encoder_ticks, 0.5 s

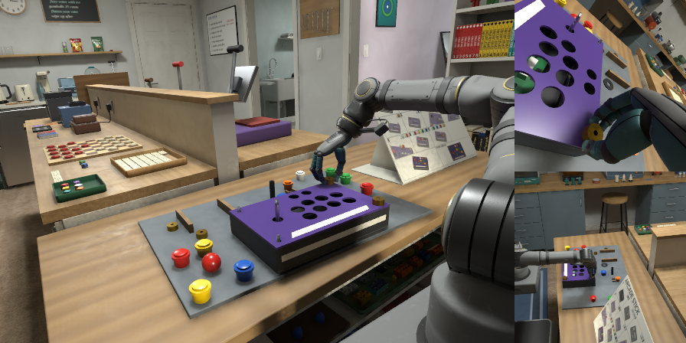R joints 77 68 84 80 -33 73 -69, 501 -144 80, 0 -2 -100, 42 91 -2, 19, tips 12 23 104, 21 54 105, 6 55 105. Torso joints 447. Base. Camera -63 377 358, 83 -47 -31, -51 -86 -6
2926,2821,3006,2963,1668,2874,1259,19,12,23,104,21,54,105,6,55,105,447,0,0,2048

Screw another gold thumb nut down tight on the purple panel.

3051,2425,2880,3316,1684,2341,1989,3,14,33,101,20,49,104,5,51,103,447,0,0,2048
